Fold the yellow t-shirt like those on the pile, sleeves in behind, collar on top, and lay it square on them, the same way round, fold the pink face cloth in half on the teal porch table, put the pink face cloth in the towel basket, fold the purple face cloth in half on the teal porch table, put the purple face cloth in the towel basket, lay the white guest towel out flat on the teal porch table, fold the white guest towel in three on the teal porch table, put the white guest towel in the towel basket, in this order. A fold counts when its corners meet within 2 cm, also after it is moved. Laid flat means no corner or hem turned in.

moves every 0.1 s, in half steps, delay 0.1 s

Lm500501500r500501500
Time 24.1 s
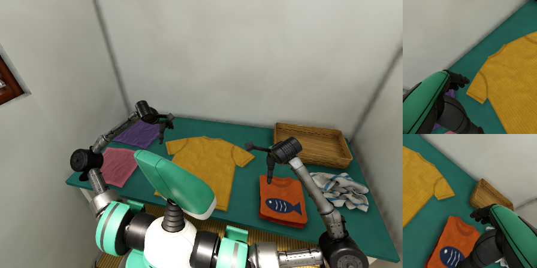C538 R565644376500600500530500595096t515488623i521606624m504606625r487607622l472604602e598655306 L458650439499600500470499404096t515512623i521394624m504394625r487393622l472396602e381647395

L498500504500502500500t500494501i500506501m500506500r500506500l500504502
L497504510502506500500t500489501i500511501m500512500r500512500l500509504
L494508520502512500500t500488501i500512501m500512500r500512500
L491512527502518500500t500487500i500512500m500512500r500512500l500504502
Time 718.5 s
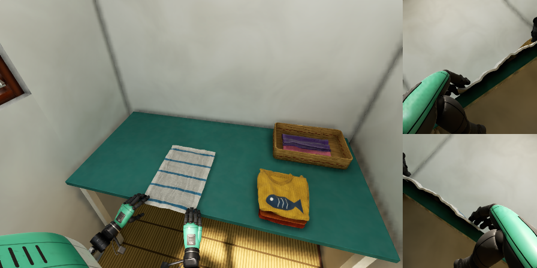C538 R486717366500553585500415553075t515503624i521592625m504593625r488591622l472594607e491729230 L428717384550553569469585457080t515497625i521397625m504406625r487409621l472407608e340728279

R500496502m500495500l500497501 L502494502t500497500m500505500l500503501
R500496502t500505500i500494500m500495500r500495500l500495501 L502496502t500496500m500505500r500505500l500504501
R500496504m500495500l500497501 L502496502t500496500m500505500r500503500l500503501
R500494504t500504500i500494500m500495500r500495500l500496500 L502496502t500496500m500505500r500504500l500503500
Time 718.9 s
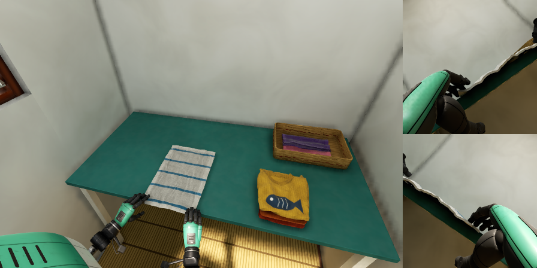C538 R486716366500553585500415553066t515508624i521588625m504589625r488586622l472589609e491729231 L429716384550553569469585457075t515493625i521397625m504410625r487413621l473414610e340728281

Rt500503500m500495500r500497500 L502494502t500496500m500505500r500503500l500501499
R500496502t500504500i500494500m500495500r500496500l500495500 L502494502t500497500m500505500r500505500l500500499
R500496504t500504500m500495500 L502496502t500497500m500505500l499497498
R500494504t500504500i500495500m500495500r500495500l500496500 L502496502t500497500m500505500r500505500l499501498
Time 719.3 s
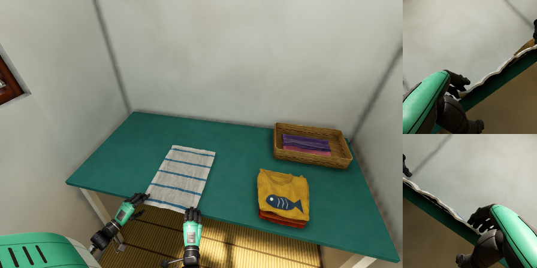C538 R485715367500553585500415553057t515512624i521583625m504584625r488582622l473583609e491729231 L429715385550553569469585457068t515489625i521397625m504415625r487418621l474418611e340728282

R500496502t500504500i500495500m500495500 L502496502t500497500m500505500l499493498
R500496502t500504500i500495500m500495500r500495500l500496500 L502494502t500497500m500505500r500505500l499492498
R500496502t500504500i500495500m500495500 L502494502t500497500m500505500
R500496502t500504500i500495500m500495500r500495500l500496500 L502496502t500497500m500505500r500505500
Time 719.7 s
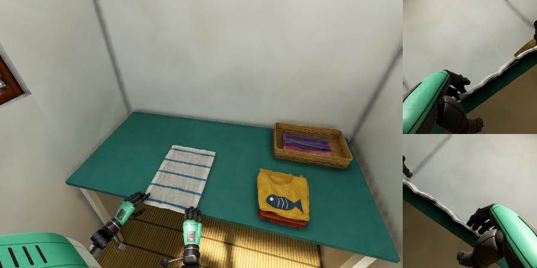C538 R485714368500553585500415553048t515517624i521579625m504580626r488577622l473579609e491729232 L429714385550553569469585457062t515486625i521397625m504419625r487423621l472409609e341728283

R500496504t500504500i500495500m500494500l500497500 L502496502t500497500m500505500r500503500
R500494504t500504500i500495500m500494500r500495500l500495500 L502496502t500497500m500505500r500505500
Rt500504500i500495500m500494500r500497500 L502494502t500497500m500505500r500503500
R500496502t500504500i500495500m500494499r500496500l500496500 L502494502t500493500m500506500r500505500
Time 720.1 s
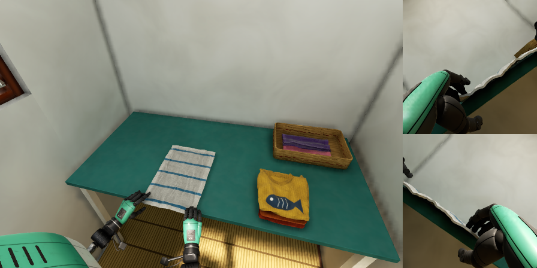C538 R485713368500553585500415553037t515522624i521574625m504575626r488572622l473574609e492729233 L430713386550553569469585457056t515482625i521397625m504425626r487428622l472409609e341728284

R502496502t500504500i500495500m500494499l500497500 L502496502t500497500m500506500
R502496504t500504500i500495500m500493499r500495500l500496500 L502496502t500494500m500506500r500505500
R500496504t500504500i500495500 L502496502t499498500m500506500r500503500
R500496502t500505499i500496499m500498499r500495500l500496500 L502496502t499497500m500506499
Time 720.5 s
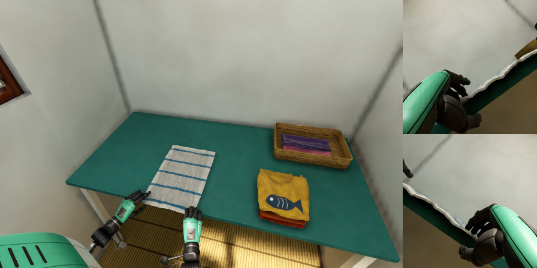C538 R485712369500553585500415553029t515526625i521569626m504570626r488568622l472570609e492729234 L430712386550553569469585457048t515476625i521397625m504429626r487432622l472409609e341728285

Rt500501500i500498500m500498500r500499500l500499500 Lt500497500
Rt500504499i500497499r500497500l500497500 Lt500497500
Rt501511497i500493498m500496499r500497500l500497500 Lt500497499i500502501r500487500
Rt500499500i500499500m500499500r500500499l500501500 Lt500501500i499500500r500494500l500501500
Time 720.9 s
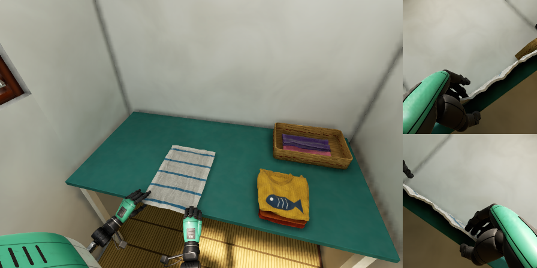C538 R486712369500553585500415553021t516532623i521566625m504568625r488565622l472566609e492729234 L430712386550553569469585457044t515473624i521397625m504431626r487430622l472409609e341728285

R500500500t500502500i500497500m500498499r500497499l500498500 L500500500t500498500i500505500m500505499r500505500l500507500
R500500500t499495502i500499501m500497500r500501500l500501500 L500498500i500510500r500505500l500512500
R498498500t500501500i500499500m500498500r500497500l500497500 L500496500t500497500i500511500m500506500r500505500l500512500
R498496500t500498501m500499500r500499500l500499500 L500496498t500497500i500510500r500505500l500512500
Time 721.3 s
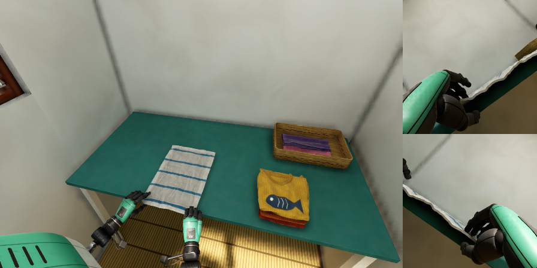C538 R485711369500553585500415553021t515531624i521566626m504567626r488564622l472566609e492729234 L430711386550553569469585457036t515472624i521408626m504433626r487431622l472421609e341728285

R498494500t500502501i500495500m500494500r500497500l500497500 L500494498t500497500i500511500m500506499l500513500
R498494498 L500494498t500497500i500510500r500506500l500512500
R498494498t500504500i500495500m500494500r500497500l500497500 L500494498t500497500i500510500m500506499r500505500l500505500
R500494498t500505499i500497499m500498499r500495500l500495500 L500496498t500497500i500511500m500505499l500505500
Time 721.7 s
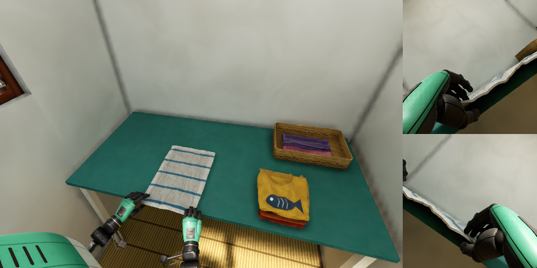C538 R485710369500553585500415553013t515533625i521561626m504562626r487561622l472562609e492729234 L430710386550553569469585457023t515468625i521422626m504438626r487439622l472435609e341728286

R500494500t501513496i500493498m500496498r500494500l500495500 L500496498t500496500i500512500m500506500r500504500l500505500
R498496500t502520493i500490497m501494498l500496500 L500494498t500496500i500513500
R498494498t502520492i500489497m501494498 L500494498t500496500i500507500m500507499r500506500l500505500
R498496498i499490496 L500496498t500495500i500507500m500508499r500506500l500505500
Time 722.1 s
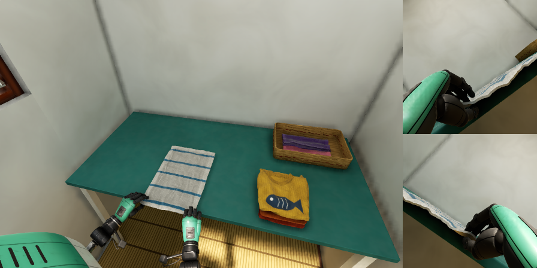C538 R485709369500553585500415553001t516543622i521558625m504558624r488556622l472558609e492729235 L430709386550553569469585457011t515464625i521435626m504442626r487443622l472440609e340728286

R500496498t501515493i499489496m500496498r500499500l500499500 L500496498t500495500i500507500m500507499r500506500l500505500
R500498500t501515493m500496499l500498500 Lt499494500i500507500m500508499r500506499l501505500
Rr500499500 Lt499493499i500507499m501509498r500506499l501505500
Rr500499500 Lt499492499i500508499m501504498l500505500
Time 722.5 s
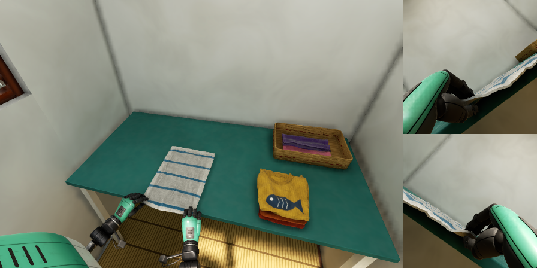C538 R485709368500553585500415553000t516543622i521558625m504557624r488554622l472556609e492729235 L430708385550553569469585457002t515462626i521442626m504446628r487451622l473448609e340728286

Rt501515494i499488496r500499500 Ll500504500
Lt500496498i500507499
Rr500499500 Li500508498
Rt501516493m500496498l500499500 Lt500488496i499507498m500506497
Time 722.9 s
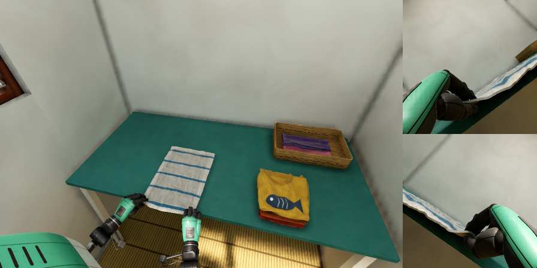C538 R485709368500553585500415553000t516544622i521559625m504557624r488554622l472555609e492729235 L430708385550553569469585457002t515463626i521445626m504445627r487452622l472451609e340728286

Ri499487495r500499500 Lt501478493i499510496m500508497
Lt502470488i499514494m501510495
hold
L500502502
R500500502
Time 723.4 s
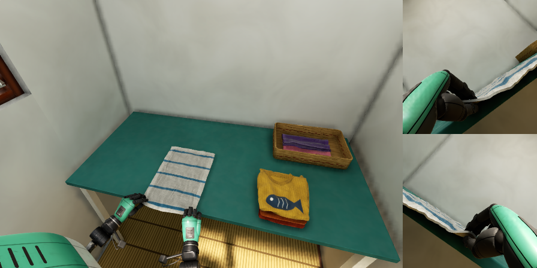C538 R485709368500553585500415553000t516544622i521559625m504557624r488553622l472555609e492729235 L430708385550553569469585457000t516460626i523446626m505445627r487452621l472451609e340728286

hold
hold
R498498498498500500500 L500500498498500502500
R498494496496500500500 L500496496496500504500
R498484496494500499500 L498486498494500503500
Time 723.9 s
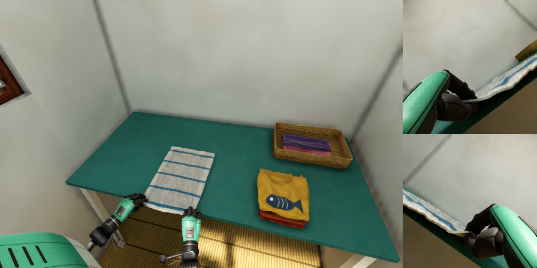C538 R485708368500554584500416554000t516544622i521558625m504557624r488553622l472555609e492729235 L430708385549555568468584456000t516460625i523446626m505444627r487453621l472451609e339728287

R498476496492500499500 L498476498494500503500t501480492i497510496m500509496
R498472498488500501500 L500472500491500505500t500486495i498507497m500508497
R498472500486500501500 L502472500489500509500
R500468500486498499500 L502468502489500509500m500507497
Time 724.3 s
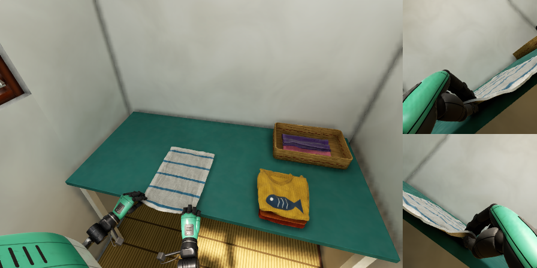C538 R484703368500561580501420561000t516544622i521558625m504556624r488553622l472555609e496729239 L430703385547561564464579451000t516460625i522445626m504445627r487453621l472451609e337726294

R500466500486498499500 L502464504489500509500
R500462502486500501500 L501460506487500509500
R500460502486500501500 L501460506487500509500
R502458502486500499500 L502460504489500507500
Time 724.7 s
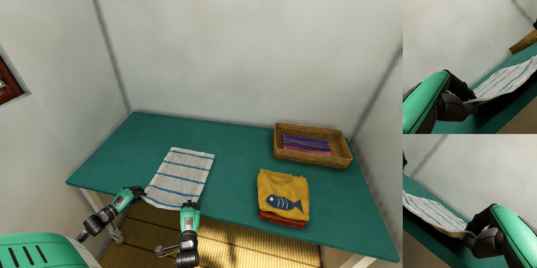C538 R484695368500569573500427569000t516544622i521558625m504556624r488553622l472555609e502727248 L430696386542569558459572444000t516460626i522445626m504445627r487453621l472451609e337722306

R502460502486500499500 L502458502491500507500
R500460502490500499500 L502458502491500507500
R500460500492500499500 L502458502493500505500
R500458500494500501500 L502458502496500504500
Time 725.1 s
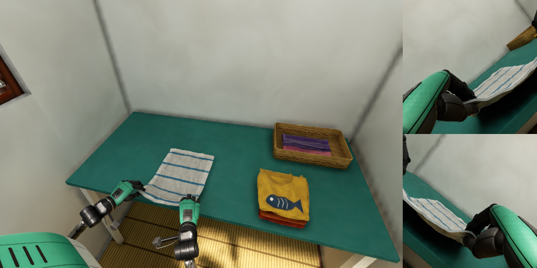C538 R484687368500574567500433574000t516544622i521558625m504556624r488553622l472555609e506724258 L431687386539575554456566440000t516461626i522445626m504445627r487453621l472451609e340718316

R502458502494500501500 L502458502496500502500
R502460502494500499500 L500460502496500502500
R500460502494500499500 L500460502496500504500
R500460502496500500500 L500458502496500504500
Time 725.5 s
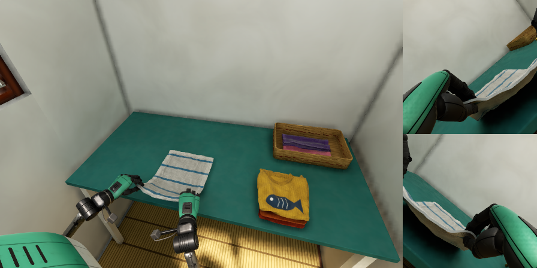C538 R485677369500577563500437577000t516544622i521558625m504556624r488553622l472555609e508720268 L431678386537578551454563437000t516461626i522445626m504445627r487453621l472451609e343715324

R500460502496500500500 L500458502496500504500
R502460500494500499500 L500460502496500502500
R500460500494500499500 L502460500496500502500
R500460502496500500500 L502458500496500504500
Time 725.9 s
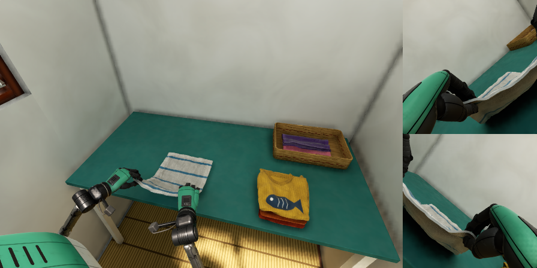C538 R485669369500580560500440580000t516544622i521558625m504556624r488553622l472555609e510715277 L431669387535580548453560435000t516461626i522445626m504445627r487453621l472451609e347710331

R500460502496500500500 L502458502496500504500
R502460502496500500500 L500460504
R502460502 L500460502
R502460502498500500500 L500460502498500502500
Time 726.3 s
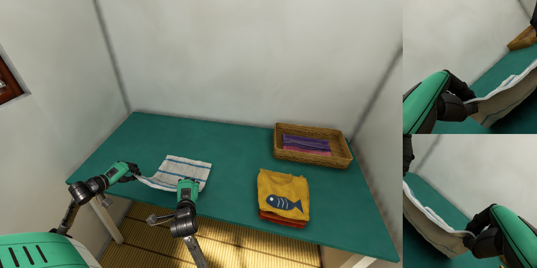C538 R485660369500581558500442581000t516544622i521558625m504556624r488553622l472555609e511709285 L431661387534581547452558434000t516461626i522445626m504445627r487453621l472451609e352704338

R502458502 L502460502
R502460504498500500500 L502460502
R502460504 L502460504
R502460504 L500458504498500500500
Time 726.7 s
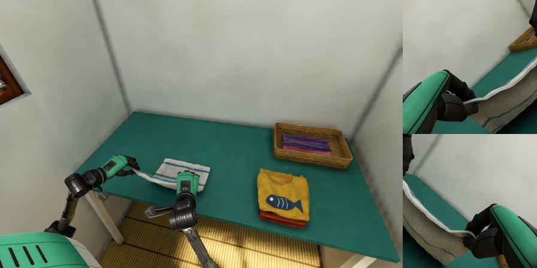C538 R485653370500582557500443582000t516544622i521558625m504556624r488553622l472555609e512702292 L431653388534582546452557434000t516461626i522445626m504445627r487453621l472451609e356698343

R502460502498500500500 L502460504
R502466502 L502464502500500502500
R500470502 L502470502500500502500
R500478502 L500478502
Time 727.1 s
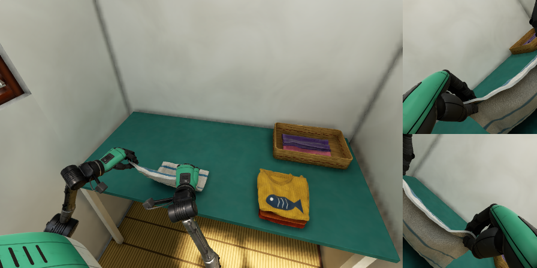C538 R485646371500583556500444583000t516544622i521558625m504556624r488553622l472555609e512695297 L432646389533583545451556433000t516461626i522445626m504445627r487453621l472451609e359691347

R500484502 L500484502
R500490502
L500496500
hold
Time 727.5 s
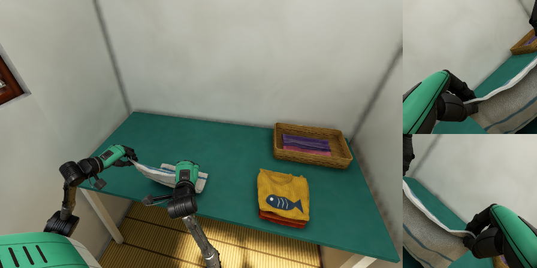C538 R485643371500583556500444583000t516544622i521558625m504556624r488553622l472555609e512693299 L432644389533583545451556433000t516461626i522445626m504445627r487453621l472451609e360690348

R500500498
hold
R500500498498502500500
hold
R500498500500500500500
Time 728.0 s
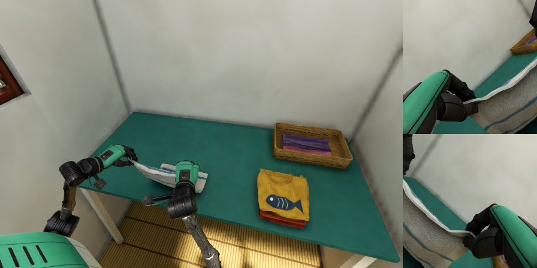C538 R486644371500583556500444583000t516544622i521558625m504556624r488553622l472555609e512693299 L432644389533583545451556433000t516461626i522445626m504445627r487453621l472451609e360690348

hold
hold
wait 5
R502498504 L502498504
R503498510 L503498510
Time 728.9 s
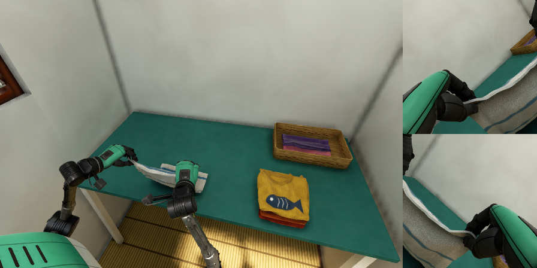C538 R486643371500583556500444583000t516544622i521558625m504556624r488553622l472555609e512693299 L432644389533583545451556433000t516461626i522445626m504445627r487453621l472451609e360690348

R507498517498500500500 L506496519498500502500
R508498523 L508496525
R509496529498500500500 L509496529
R511496533 L511496533
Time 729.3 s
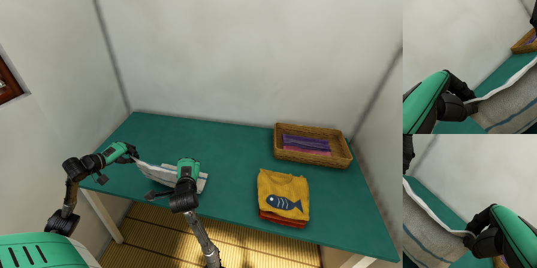C538 R487643376500583555500445583000t516544622i521558625m504556624r488553622l472555609e512691300 L433643394532584544451555432000t516461626i522445626m504445627r487453621l472451609e361688349

R511498535498500500500 L511496537498498502500
R511498535498502502500 L513498537
R513498535498502502500 L513498535
R513498533498500500500 L511500535500500500500
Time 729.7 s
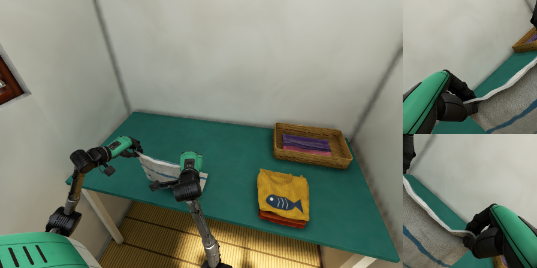C538 R489643383500585553501447585000t516544622i521558625m504556624r488553622l472555609e511689302 L436643402531585543450553431000t516461626i522445626m504446627r487453621l472451609e364685350

R511500533 L511500537498500500500
R511500535498500500500 L511500537
R511502535 L511502535500500502500
R511502533 L511502535500500502500
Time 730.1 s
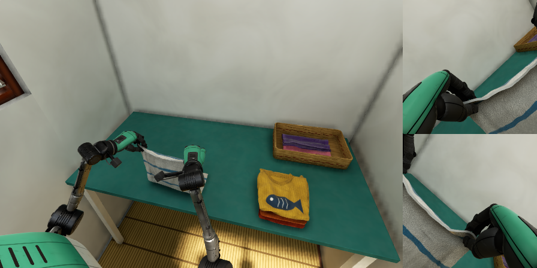C538 R492643391500586551500449586000t516544622i521558625m504556624r488553622l472555609e510686304 L438643410531585542450552431000t516461626i522445626m504446627r487453621l472451609e366683351

R511504533500500500500 L511504535
R511504533498500500500 L511504535498500500500
R511506535 L511506537
R511508535 L511506535
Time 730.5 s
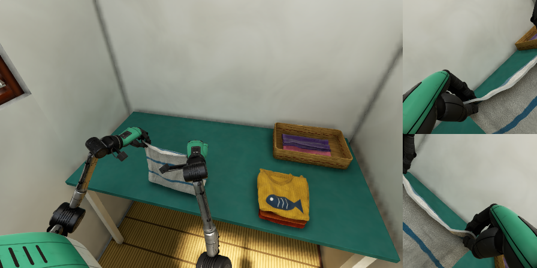C538 R494645398500587550500450587000t516544622i521558625m504556624r488553622l472555609e508683306 L440644418530586541449551430000t516461626i522445626m504446627r487453621l472451609e369680352

R511510533498502500500 L511510535500500502500
R511510531 L511512533498500502500
R511514531498500500500 L511514531498500502500
R511518529498500500500 L509520529498500502500
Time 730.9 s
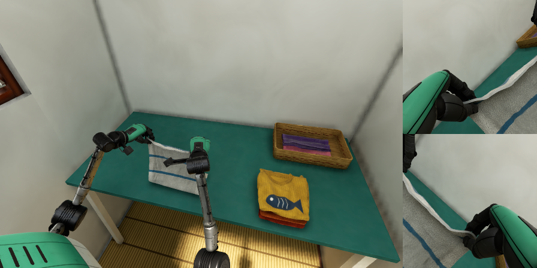C538 R496647406500587549501451587000t516544622i521558625m504556624r488553622l472555609e507681308 L443647425529587540449549430000t516461626i522445626m504446627r487453621l472451609e372678352

R510522527498500500500 L510524527
R508526525498500500500 L508526525498500502500
R508530523498500500500 L508528523
R508530521496500500500 L508528523498498502500
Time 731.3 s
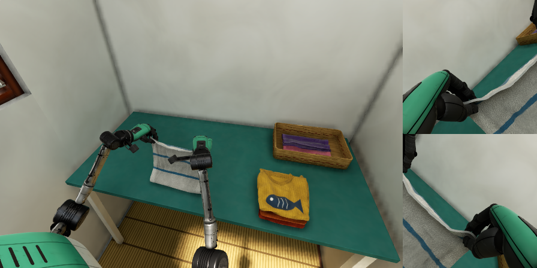C538 R498653412500588547500453588000t516544622i521558625m504556624r488553622l472555609e506681309 L445652431528588538448547429000t516461626i522445626m504446627r487453621l472451609e373677352

R508528523 L508530523
R506526523498500502500 L508528523498500502500
R508528525498500500500e504492500 L508528525498500502500
R510526525496500500500e510486499 L508526525498500502500
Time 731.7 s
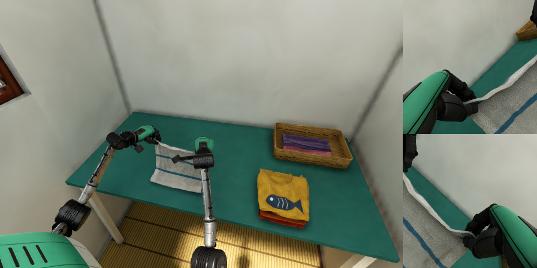C538 R500659417500589545500455589000t516544622i521558625m504556624r488553622l472555609e505680309 L446659437527589536448545428000t516461626i522445626m504446627r487453621l472451609e376677352

R512526525e506486503 L508524525498500502500
R510526525496500500500 L510526525498500502500
R508524525496500500500 L508526525498500504500
R508526525e495486506 L508526525
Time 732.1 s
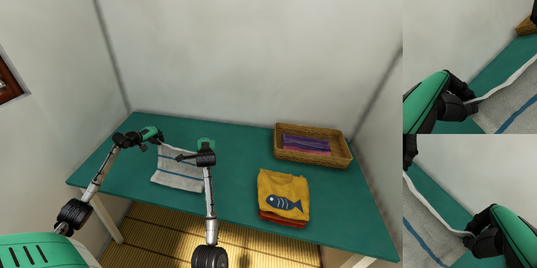C538 R502665422500591542500458591000t516544622i521558625m504556624r488553622l472555609e505677310 L448665442525590534447543427000t516461626i522445626m504446627r487453621l472451609e379675352

R508526525498502500500e502482504 L508524525498500502500
R510524523498502500500e499482506 L508524525496500502500
R508522521498500500500 L508524523
R506518519498500500500 L508518519
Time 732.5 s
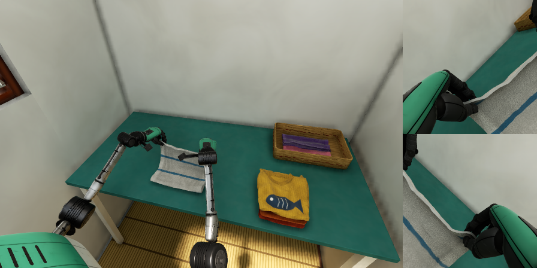C538 R504671428500592540501460592000t516544622i521558625m504556624r488553622l472555609e504674311 L450671448524592532446540426000t516461626i522445626m504446627r487453621l472451609e382671352

R505514514 L503514514500500502500
R503508510498500500500 L503508508
hold
R500500500500500500500 L500502500
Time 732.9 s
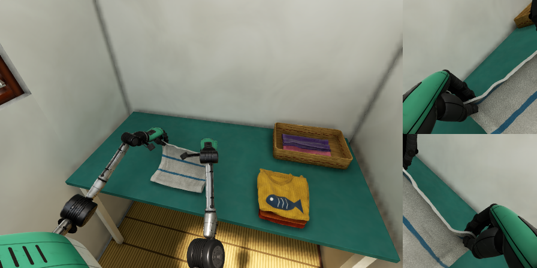C538 R505674431500592538501462592000t516544622i521558625m504556624r488553622l472555609e503672313 L451674450523592531446539426000t516460625i522445626m504446627r487453621l472451609e384669352

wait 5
R500498498
hold
hold
hold
R498500496 L498500496
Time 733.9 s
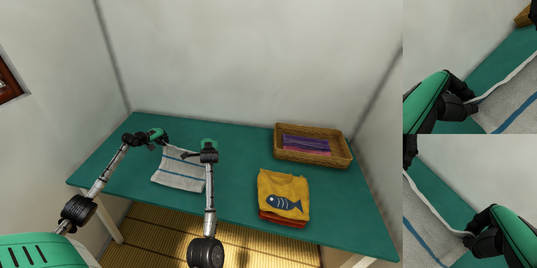C538 R505674431500592538501462592000t516544622i521558625m504556624r488553622l472555609e503672312 L451674451523592532446539426000t516460625i522445626m504446627r487453621l472451609e384669352

R497502492 L497502492
R495506488 L495506488498500500500
R491508485 L495506484498500502500
R492510481498500500500 L494510479
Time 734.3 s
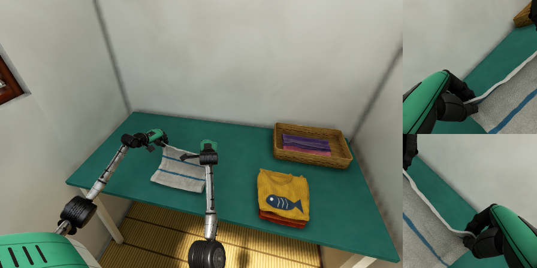C538 R504675428500592539501461592000t516544622i521558625m504556624r488553622l472555609e504675311 L450675448523592531446538425000t516460625i522445626m504446627r487453621l472451609e382673352

R492514479 L492512477
R492516477498498500500 L492516477498500500500
R490516477 L494516477
R492516477498500500500 L492516477498500502500
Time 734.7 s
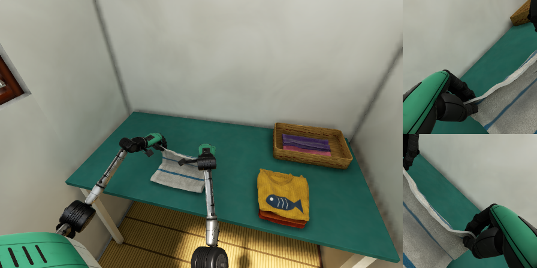C538 R502678424500593538500462593000t516544622i521558625m504556624r488553622l472555609e507681308 L449678443522593530446538425000t516460625i522445626m504446627r487453621l472451609e378680351

R492516477 L492516477498500502500
R492516479498500500500 L494518479
R494518479 L494518479498500502500
R492520479498500502500 L492518479e480518496
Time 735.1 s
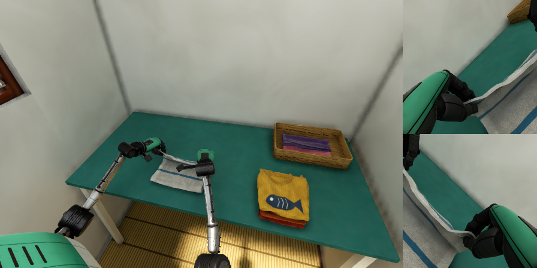C538 R501682419501593536500464593000t516544622i521558625m504556624r488553622l472555609e508686305 L447682439521593529445536424000t516461625i522445626m504446627r487453621l472451609e375685349

R492518479498500502500 L494518479
R494518479496500500500 L494518479498500500500
R494518479 L494518479496500502500
R492520479496498500500 L494518481
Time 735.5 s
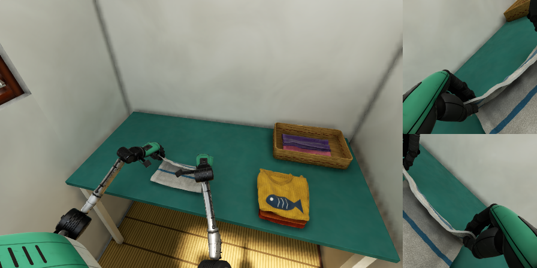C538 R499687415500594535501465594000t516544622i521558625m504556624r488553622l472555609e510690302 L446686434521594528445535424000t516461625i522445626m504446627r487453621l472451609e372689348

R492520481 L492520481498500502500
R494520481496500500500 L492520479498500502500
R494518479 L494518479496500502500
R492518479496500502500 L496518480
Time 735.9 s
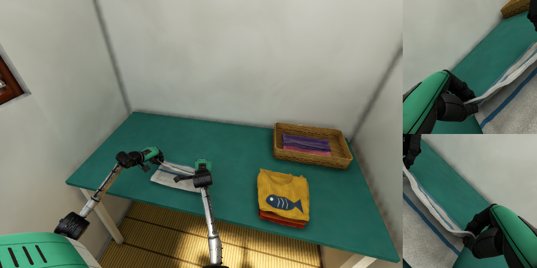C538 R498691411501594533500467594000t516544622i521558625m504556624r488553622l472555609e511694299 L444691430519595526445532423000t516461625i522446626m504446627r487453621l472451609e369693346

R492518479 L494518479498500502500
R494518479496500500500 L492518479498500504500
R494518479 L492518481
R494520481496500500500 L494518481496500502500
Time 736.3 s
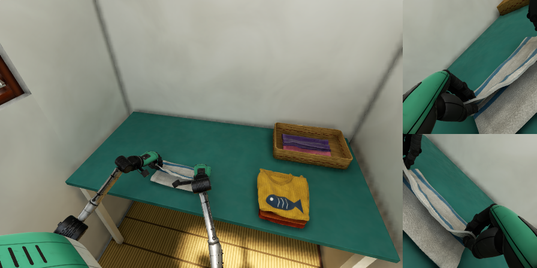C538 R496695406500595531500469595000t516544622i521558625m504556624r488553622l472555609e512697296 L443695426518595525444530423000t516461625i522446626m504446627r487453621l472451609e366697344

R492520481496500502500 L494518479496500502500
R493516483496500500500 L496516482496500504500
R495512486494500499500 L495514486
R497510488 L497510490498500502500
